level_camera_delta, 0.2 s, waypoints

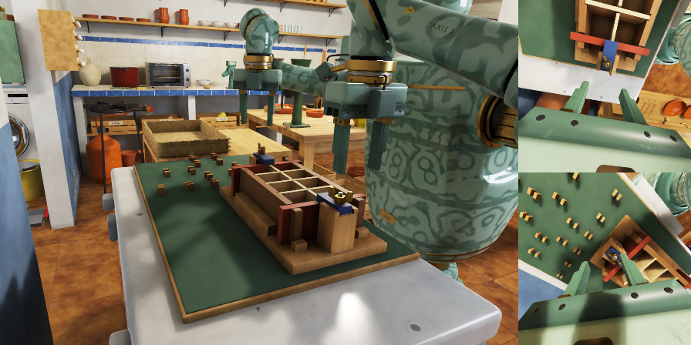R 0 149 848, 1 100 0, 97 -1 -24, 55. L 157 150 504, 0 100 -1, 92 0 38, 55. Base. Camera 347, 1 32 95, 100 -4 0

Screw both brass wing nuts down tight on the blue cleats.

R493496513500500500500 L506495486500500500500 B500500500
